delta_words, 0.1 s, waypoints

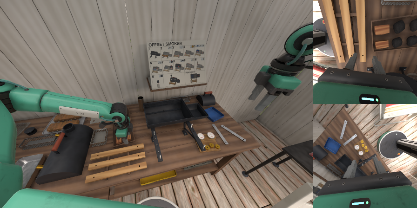R 381 257 305, 1 100 0, -27 0 -96, 52. L -169 545 327, 1 100 0, -2 0 100, 48. Base. Head 6 41. Camera 676, 0 66 75, 100 0 0

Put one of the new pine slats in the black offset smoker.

R right 1 up 13 near 3 cw 1 L left 21 down 28 near 12 ccw 9 B501500499 E495500
